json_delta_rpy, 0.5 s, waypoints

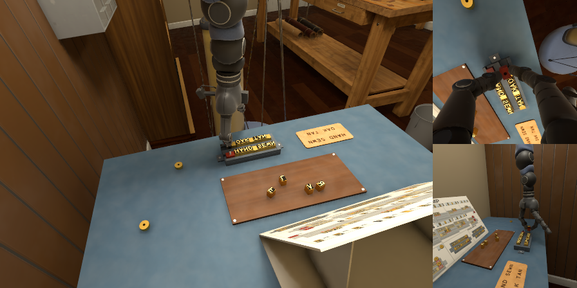R 146 -695 72, -4 -2 -100, -14 99 -1, 64, tips 0 -16 177, 15 15 179, -15 125 156. Base. Camera 353 -1179 528, -34 65 -68, 92 38 -10

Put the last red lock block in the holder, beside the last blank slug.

{"arm": {"position": {"x": -1.8, "y": -1.3, "z": -11.3}, "rotation": {"roll": -0.7, "pitch": 1.4, "yaw": 0.0}, "grip": 0.32, "thumb": {"thumb_x": 0.0, "thumb_y": 7.5, "thumb_z": -2.7}, "index": {"index_x": 0.0, "index_y": -10.6, "index_z": -3.6}, "middle": {"middle_x": 0.0, "middle_y": 1.3, "middle_z": -1.0}}}
